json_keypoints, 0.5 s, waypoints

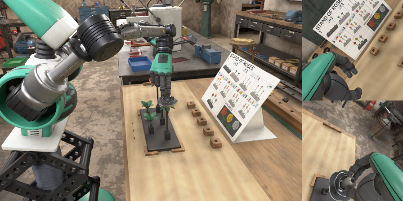R 499 -108 243, 0 0 -100, -30 -95 0, 18, tips 15 30 124, 23 63 125, 6 62 125, -10 43 56, -22 42 51. L 550 319 215, 0 0 -100, -91 41 0, 30, tips 15 -24 124, 23 -69 125, 6 -69 125, -10 -40 66, -21 -39 60. Base. Camera 360 -895 598, 9 89 -44, 99 -12 -4
{"right": {"points": [498.5, -108.3, 363.3, 504.2, -90.2, 243.3, 493.0, -126.1, 243.3], "thumb": [14.6, 29.7, 123.8], "index": [23.4, 62.7, 125.3], "middle": [6.2, 62.0, 125.0], "ring": [-9.8, 43.1, 55.6], "little": [-21.7, 41.8, 51.0]}, "left": {"points": [549.7, 319.4, 335.1, 526.9, 329.5, 215.1, 572.9, 309.0, 215.2], "thumb": [15.3, -24.0, 124.1], "index": [23.1, -69.4, 125.3], "middle": [6.2, -69.3, 124.8], "ring": [-9.8, -40.0, 65.8], "little": [-21.1, -38.8, 59.7]}, "base": [0.0, 0.0, 0.000]}

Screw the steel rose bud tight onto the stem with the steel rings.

{"right": {"points": [497.8, -109.2, 363.6, 491.1, -86.6, 243.7, 505.9, -130.6, 243.6], "thumb": [14.6, 25.3, 123.9], "index": [23.5, 66.9, 125.5], "middle": [6.2, 67.1, 125.0], "ring": [-10.1, 42.6, 56.1], "little": [-21.4, 41.8, 51.1]}, "left": {"points": [549.5, 319.4, 335.2, 526.7, 329.5, 215.1, 572.8, 308.9, 215.2], "thumb": [15.2, -24.1, 124.0], "index": [23.0, -68.7, 124.7], "middle": [6.2, -69.4, 124.8], "ring": [-9.8, -40.1, 66.0], "little": [-20.8, -38.8, 59.7]}, "base": [-0.1, 0.0, 0.000]}
